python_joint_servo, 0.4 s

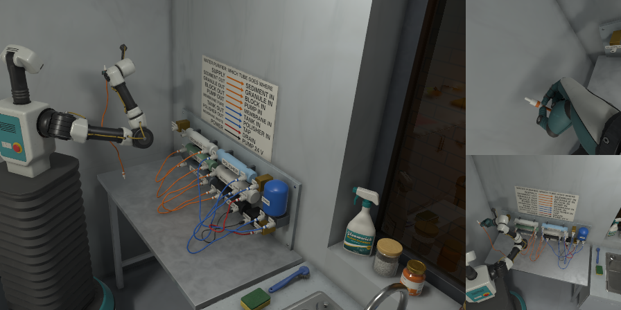R joints 61 42 133 95 -97 123, 393 -123 1406, -3 97 -23, 89 -8 -45, 0, tips 17 36 107, 19 53 109, 7 45 62, -11 43 56, -22 42 51. Torso joints 397. Base. Camera -1247 -1379 1970, 85 30 -44, 35 -93 5
arm.servo_j([1.059, 0.725, 2.319, 1.655, -1.685, 2.147])
arm.gripper.move(0.000)
arm.move_thumb(0.017, 0.036, 0.107)
arm.move_index(0.019, 0.053, 0.109)
arm.move_middle(0.007, 0.045, 0.062)
arm.move_ring(-0.011, 0.043, 0.056)
arm.move_little(-0.022, 0.042, 0.051)
torso.move(0.397)
base.move(0.000, 0.000, 0.000)

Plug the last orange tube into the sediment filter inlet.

arm.servo_j([1.060, 0.724, 2.318, 1.654, -1.688, 2.148])
arm.move_thumb(0.018, 0.043, 0.103)
arm.move_index(0.020, 0.048, 0.105)
